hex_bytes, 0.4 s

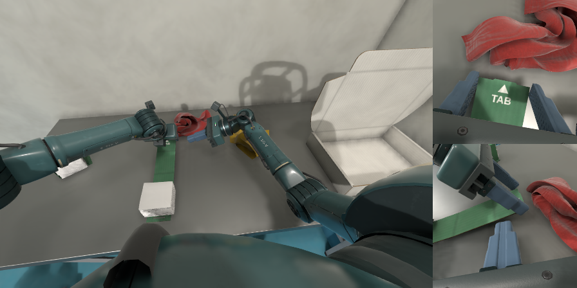R -92 452 461, -92 38 -4, -5 1 100, 0. L -191 471 482, -5 83 56, 100 0 9, 67. Base. Camera 1314, 0 72 69, 100 0 0

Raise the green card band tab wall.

8047F581A800800800FEF86880070D7F79597F168D800800800
